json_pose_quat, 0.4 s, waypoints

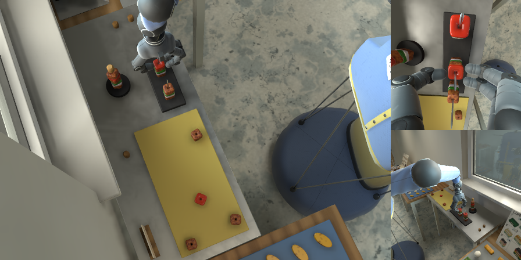R 740 -267 88, 1 0 -100, -97 -24 -1, 34, tips 0 -30 159, 15 28 160, -15 27 160. Base. Camera 717 325 1342, -4 -28 -96, -99 15 0
{"arm": {"position": [0.740, -0.267, 0.088], "rotation": [0.001, -0.787, 0.617, -0.004], "gripper": 0.034, "thumb": [0.000, -0.030, 0.159], "index": [0.015, 0.028, 0.160], "middle": [-0.015, 0.027, 0.160]}, "base": [0.000, 0.000, 0.000]}

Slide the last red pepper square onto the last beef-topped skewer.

{"arm": {"position": [0.740, -0.267, 0.090], "gripper": 0.040, "thumb": [0.000, -0.032, 0.158], "index": [0.015, 0.030, 0.160], "middle": [-0.015, 0.030, 0.160]}}
